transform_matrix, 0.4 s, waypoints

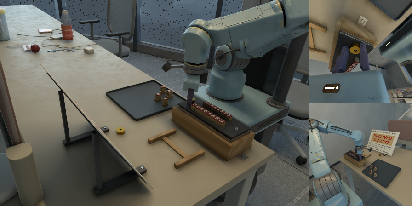R 389 105 832, -1 0 -100, -76 -65 0, 30. Camera 930 608 1211, -54 -69 -49, -80 59 5
matrix: 0.647 -0.763 -0.005 0.389 -0.763 -0.647 -0.001 0.105 -0.003 0.004 -1.000 0.832; gripper: 0.030

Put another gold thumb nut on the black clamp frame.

matrix: 0.664 -0.747 -0.006 0.388 -0.747 -0.664 -0.001 0.103 -0.003 0.005 -1.000 0.848
